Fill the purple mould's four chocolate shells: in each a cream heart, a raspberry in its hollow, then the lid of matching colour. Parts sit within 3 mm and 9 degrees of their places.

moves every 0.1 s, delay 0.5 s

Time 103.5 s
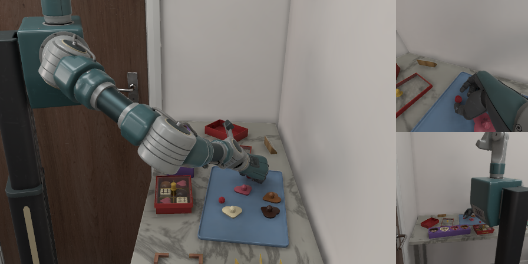C525 R543674545493578562599500512017t515525624i515569625m506544574r490540566l478539559e484602448

Rt500502501i500497501l500500501
Rt500503501i500497501
Rt500504500i500494500
Rt500505500i501493500
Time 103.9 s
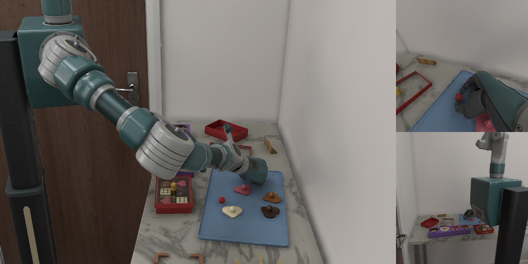C525 R543676545493578562599500512013t515527624i515566625m507544573r490540565l479539559e483604448

Rt500505500i501493500
Rt500502499i500497499
Rt501507498i501493497m500500498r500500498l500500498
Rt501508497i501493497m500500497r500500497
Rt501510498i501492498l501500497
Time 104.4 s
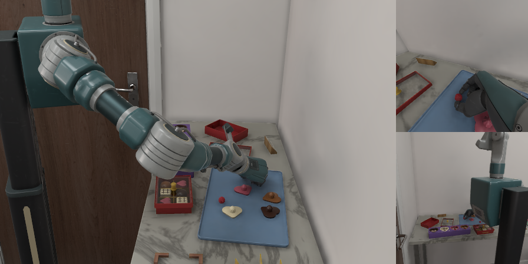C525 R543676545493578562599500512008t515530625i515563626m506544574r490540566l479539560e483604448

Rm500500497r500500497l501501497
Rt500508498m500500497r500500497
Ri501491497m500500497l500500498
Rm500500497r500500497l500500498
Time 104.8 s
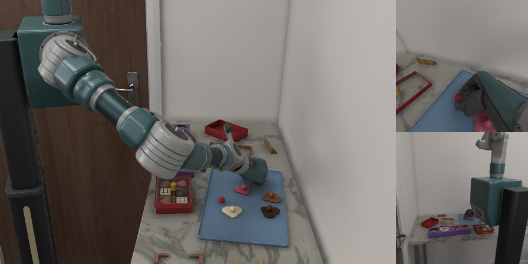C525 R543676545493578562599500512006t515531624i516560626m506544573r490540565l479539559e483604448

R499499501
R499497501i501493498m500500497r500501498l500501498
R499495501498500500500e499500499
R498494501494500500500
